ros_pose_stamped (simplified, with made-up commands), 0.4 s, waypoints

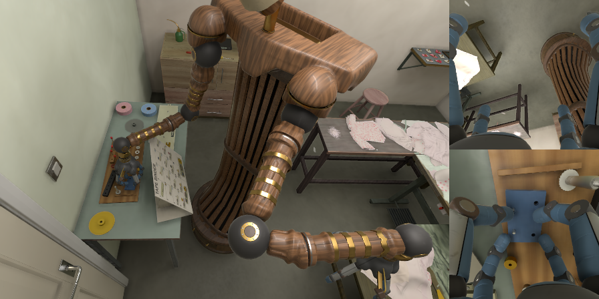R 529 -361 40, 10 12 -99, 3 -99 -11, 58, tips 0 -35 175, 31 0 175, 6 42 178, -41 -7 178. L 218 691 470, 0 0 -100, 94 -34 0, 195, tips 0 110 179, 110 0 179, 0 -110 179, -110 0 179. Base. Camera 734 451 1339, -48 -38 -79, -71 70 10
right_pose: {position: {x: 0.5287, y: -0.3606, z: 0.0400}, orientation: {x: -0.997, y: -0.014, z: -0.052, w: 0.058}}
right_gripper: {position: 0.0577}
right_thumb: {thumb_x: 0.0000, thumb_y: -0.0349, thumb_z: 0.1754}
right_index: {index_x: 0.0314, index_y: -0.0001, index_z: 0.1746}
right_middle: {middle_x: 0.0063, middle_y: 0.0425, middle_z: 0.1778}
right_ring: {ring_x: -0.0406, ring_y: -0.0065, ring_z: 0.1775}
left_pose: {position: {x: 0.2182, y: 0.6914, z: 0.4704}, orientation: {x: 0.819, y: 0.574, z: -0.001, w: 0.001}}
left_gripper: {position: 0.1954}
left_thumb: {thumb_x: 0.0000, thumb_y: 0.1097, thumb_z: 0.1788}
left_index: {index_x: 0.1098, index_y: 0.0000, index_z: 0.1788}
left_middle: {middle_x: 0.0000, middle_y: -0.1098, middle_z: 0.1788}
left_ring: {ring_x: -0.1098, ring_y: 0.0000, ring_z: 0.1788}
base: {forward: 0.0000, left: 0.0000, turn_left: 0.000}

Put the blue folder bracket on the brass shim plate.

right_pose: {position: {x: 0.5281, y: -0.3628, z: 0.0463}, orientation: {x: -0.997, y: -0.014, z: -0.052, w: 0.061}}
right_gripper: {position: 0.0428}
right_thumb: {thumb_x: 0.0000, thumb_y: -0.0338, thumb_z: 0.1750}
right_index: {index_x: 0.0313, index_y: -0.0001, index_z: 0.1746}
right_middle: {middle_x: -0.0002, middle_y: 0.0306, middle_z: 0.1739}
right_ring: {ring_x: -0.0306, ring_y: 0.0001, ring_z: 0.1739}
left_pose: {position: {x: 0.2185, y: 0.6909, z: 0.4708}, orientation: {x: 0.819, y: 0.574, z: 0.000, w: 0.000}}
base: {forward: -0.0001, left: 0.0002, turn_left: 0.000}
